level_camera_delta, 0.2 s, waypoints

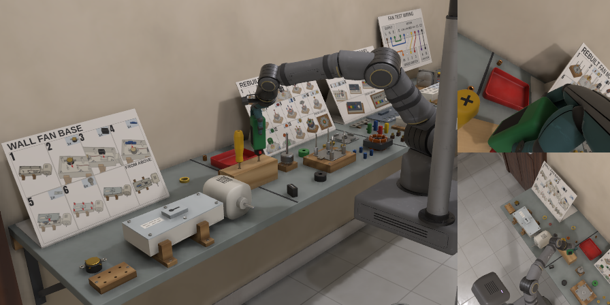R 67 520 1540, 0 100 0, -22 0 98, 36, tips 13 15 105, 19 63 105, 3 64 106. Base. Camera 703, -2 36 93, 100 5 0

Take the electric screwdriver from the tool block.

R500425500500500500485t502532490i499478494m500488497 B501500500
